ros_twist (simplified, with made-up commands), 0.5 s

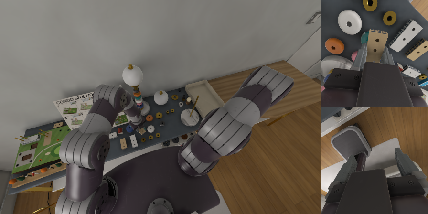R 139 -390 139, 1 -1 -100, -26 -97 0, 94. L 395 -7 68, 1 0 -100, -38 93 -1, 35. Base. Camera 8 -27 874, 52 -19 -83, -34 -94 0

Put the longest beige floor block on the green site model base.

right_twist: {linear: {x: 0.000, y: 0.001, z: 0.000}, angular: {x: 0.00, y: 0.00, z: 0.00}}
right_gripper: {position: 0.094}
left_twist: {linear: {x: 0.000, y: 0.001, z: 0.000}, angular: {x: 0.00, y: 0.00, z: 0.00}}
left_gripper: {position: 0.000}
cmd_vel: {linear: {x: 0.005, y: 0.303}, angular: {z: -0.006}}
